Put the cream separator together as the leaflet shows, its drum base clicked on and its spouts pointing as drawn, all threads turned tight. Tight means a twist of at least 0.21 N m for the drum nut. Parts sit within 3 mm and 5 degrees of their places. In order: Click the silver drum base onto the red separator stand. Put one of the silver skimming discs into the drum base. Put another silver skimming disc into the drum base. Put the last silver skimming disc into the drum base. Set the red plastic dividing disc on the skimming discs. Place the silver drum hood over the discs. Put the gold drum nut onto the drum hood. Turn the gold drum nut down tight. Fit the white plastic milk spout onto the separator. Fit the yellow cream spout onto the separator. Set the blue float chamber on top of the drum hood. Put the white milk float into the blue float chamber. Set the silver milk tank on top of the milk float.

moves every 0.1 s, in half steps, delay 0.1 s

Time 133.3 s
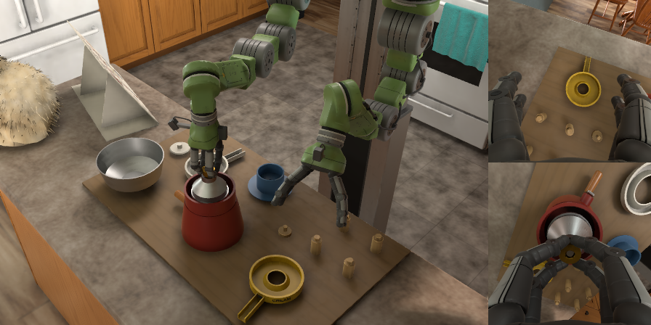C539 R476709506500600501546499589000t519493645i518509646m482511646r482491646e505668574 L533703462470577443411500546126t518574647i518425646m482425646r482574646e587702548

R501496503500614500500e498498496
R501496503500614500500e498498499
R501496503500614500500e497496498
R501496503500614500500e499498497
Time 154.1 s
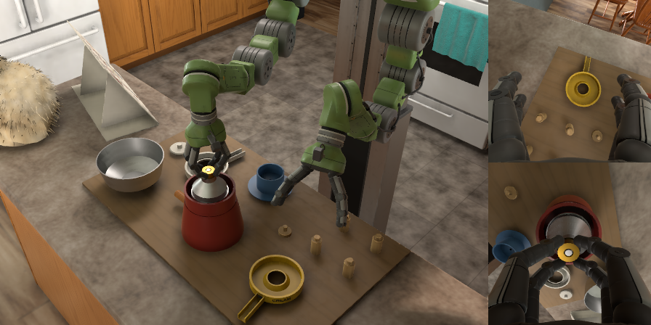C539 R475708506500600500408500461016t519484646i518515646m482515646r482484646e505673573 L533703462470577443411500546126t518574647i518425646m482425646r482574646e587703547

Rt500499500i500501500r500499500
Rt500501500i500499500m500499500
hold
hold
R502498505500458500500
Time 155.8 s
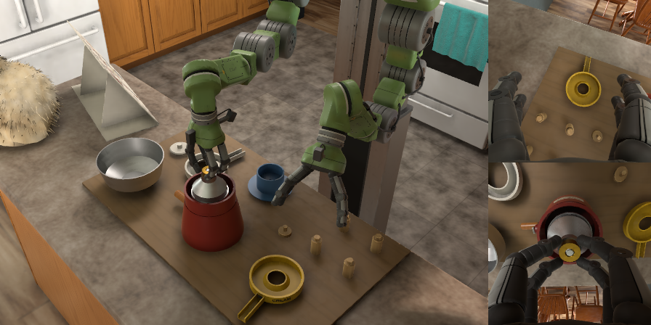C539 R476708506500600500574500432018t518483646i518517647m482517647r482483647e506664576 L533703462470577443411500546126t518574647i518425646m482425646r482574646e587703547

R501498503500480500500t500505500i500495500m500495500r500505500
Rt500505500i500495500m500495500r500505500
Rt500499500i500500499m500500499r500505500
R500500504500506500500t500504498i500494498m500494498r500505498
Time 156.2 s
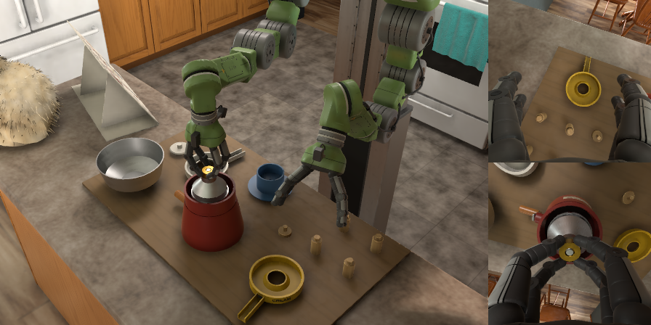C539 R476708506500600500589500454010t519488647i518513647m482513647r482488647e506662576 L533703462470577443411500546126t518574647i518425646m482425646r482574646e587703547

R500500504500524500500t500509495i500487494m500487494r500512494
R501498503500544500500t500511496i500484494m500484494r500513494
R502498504498554499500m500486494r500512494
R500496504498556499500i500488495
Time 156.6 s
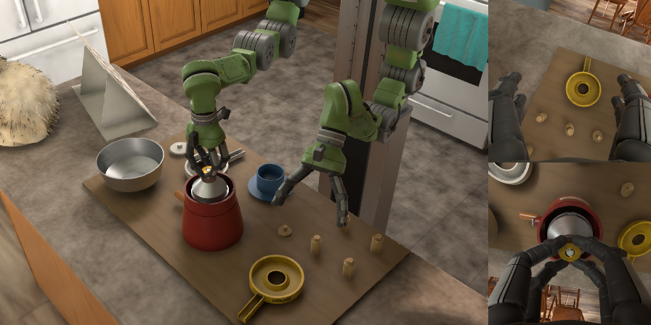C539 R476709506500600500576500435003t519490646i518510646m482509646r482491646e506664575 L533703462470577443411500546126t518574647i518425646m482425646r482574646e587703547

R500496504500556500500
R500496504500554500500t499508496i500487494m500487494r500513494
R500496504500554500500t499510495i500485493m500485493r500514493
R500496504500556500500t499512494i500484492m500483492r500516492
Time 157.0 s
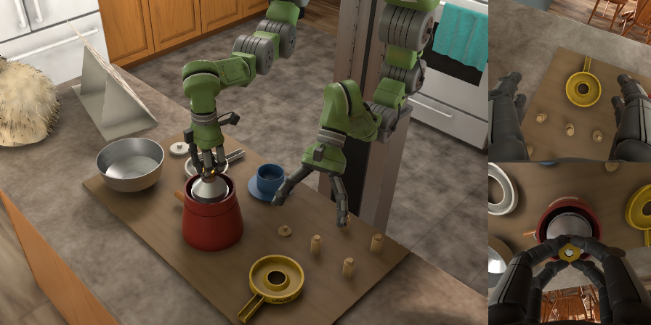C539 R476709506501600500548500412002t519490646i518509646m482509645r482491645e506666575 L533703462470577443411500546126t518574647i518425646m482425646r482574646e587703547

R500496504499556502500
R500496504499554502500
R500498504500494500500
hold
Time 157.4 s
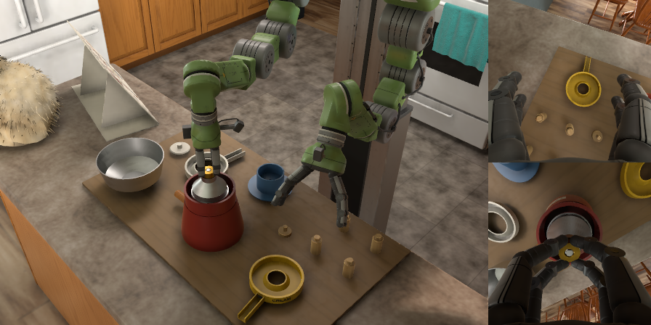C539 R476709506500600500511500401002t519491646i518509646m482509645r482491645e505668574 L533703462470577443411500546126t518574647i518425646m482425646r482574646e587703547

hold
hold
hold
R502498505500506500500t499508496i500486493m500487494r500514494
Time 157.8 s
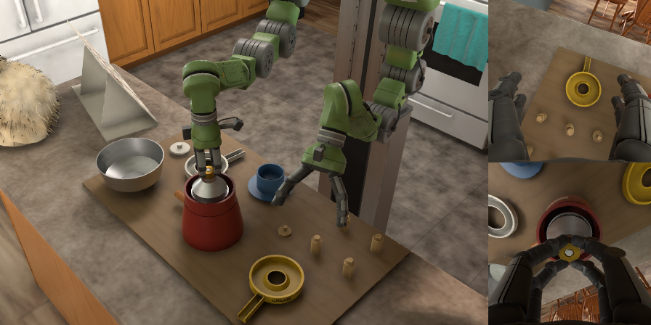C539 R476709506500600500521500402001t520492645i518509646m482508645r482491645e505668574 L533703462470577443411500546126t518574647i518425646m482425646r482574646e587703547

R502498505500512500500t499506497i500489495m500490495r500511495
R500498504500516500500i500488495m500489495
R500498504500518500500t499508496i500486494m500487494r500513494
R500498504500516500500t499510495i500485492m500484492r500515492
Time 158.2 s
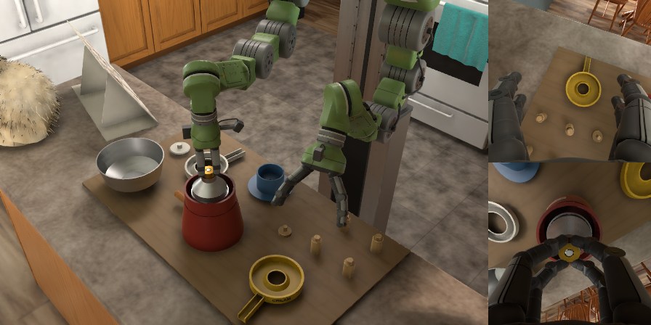C539 R476709506500600500511500401002t520491645i518509645m482509645r482491645e505669574 L533703462470577443411500546126t518574647i518425646m482425646r482574646e587703547

R500498504500516500500t499511494i500485492r500516492
Rt499512495m500483492
R500498504500496500500
hold
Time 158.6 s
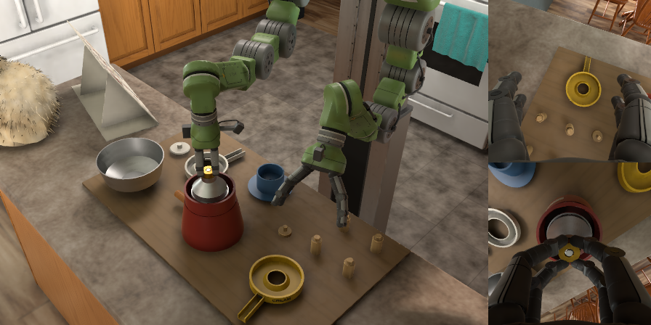C539 R476709506500600500509500400001t520491645i518509645m482509645r482491645e505669574 L533703462470577443411500546126t518574647i518425646m482425646r482574646e587703547

hold
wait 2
Rt499507497i500488495m500487494r500512495
Rt499485505i500511504m500511504r500488504
Rt499446503i500553504m500552504r500451505
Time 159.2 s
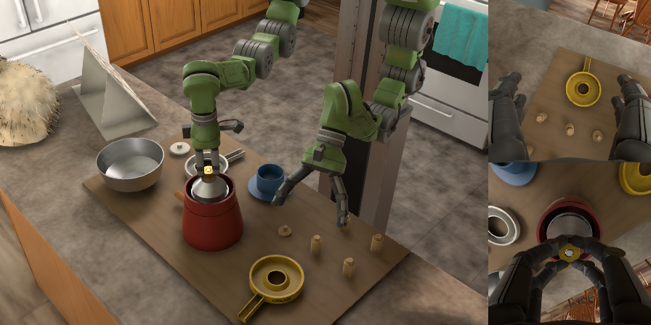C539 R476709506500600500509500400003t519490646i518509646m482510646r482491646e505668574 L533703462470577443411500546126t518574647i518425646m482425646r482574646e587703547

Rt499419488i500576495m500575495r500418491
Rt500429481i500575485m500574485r500419481
Rt500457479i500547482m500547482r500447478
Rt500481487i500528482m500529482r500476484
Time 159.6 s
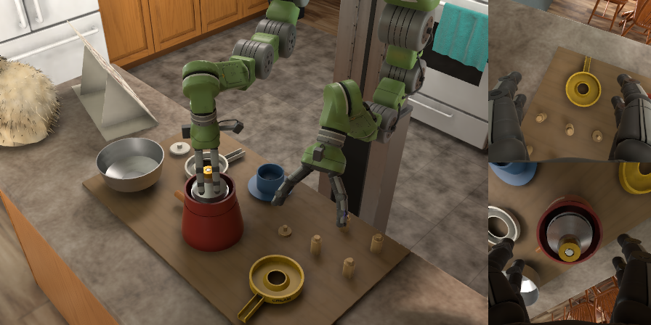C539 R475709506500600500508500400126t519408635i518588639m482588639r482406636e505669574 L533703462470577443411500546126t518574647i518425646m482425646r482574646e587703547

hold
hold
Rt500498497
Rt500500499
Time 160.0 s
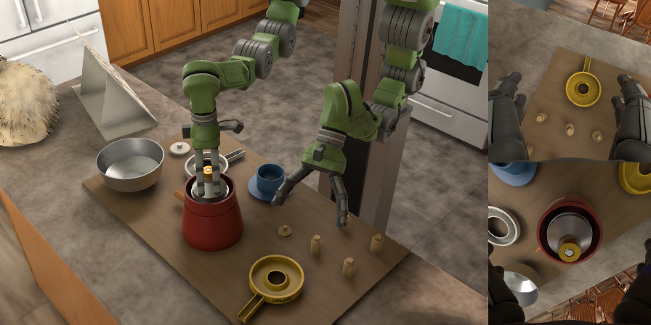C539 R476709506500600500508500400126t519399627i518600630m482602629r482398629e505669574 L533703462470577443411500546126t518574647i518425646m482425646r482574646e587703547

R501490503
R502482505500496500500
R500474512500480500500
R498472520500462500500t500503503i500497502m500497502r500503502
R497478537498438499500t500509508i500490506m500490506r500510506
